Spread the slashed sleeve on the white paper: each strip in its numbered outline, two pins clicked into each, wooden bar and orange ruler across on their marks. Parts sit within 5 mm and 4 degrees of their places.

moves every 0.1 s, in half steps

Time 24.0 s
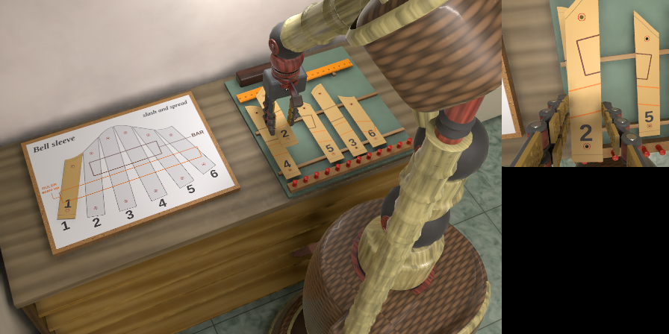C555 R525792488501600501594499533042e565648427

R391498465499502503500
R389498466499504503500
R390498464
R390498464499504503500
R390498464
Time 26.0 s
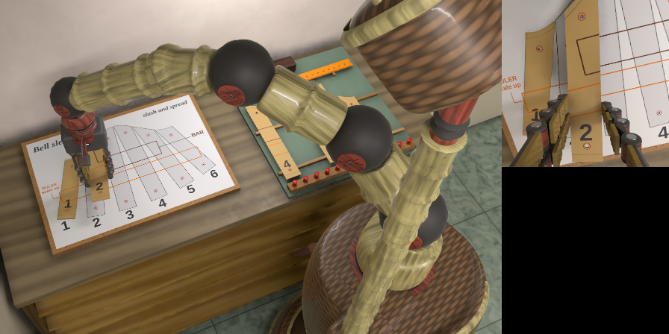C555 R416802453501600500597499523042e503682424

R476526491
R487516495
R495506498
R500502500
hold
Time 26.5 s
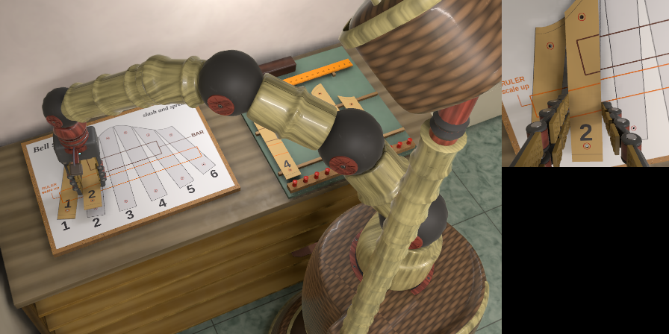C555 R412807452501600500597499523042e500686424

R503496501
hold
hold
R504496500
R505494502
hold
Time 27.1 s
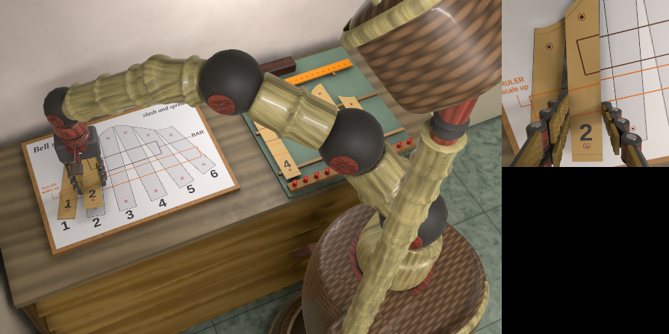C555 R412807452500600500597500523042e500686424

hold
hold
R504506498498504501500
R503516496
R504524498500504500500
R502522499
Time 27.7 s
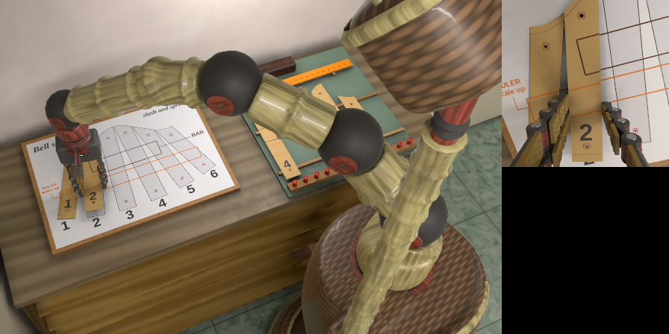C555 R412810452500600500598500521042e499687424

R504518498
R504510498
R504504498
hold
hold
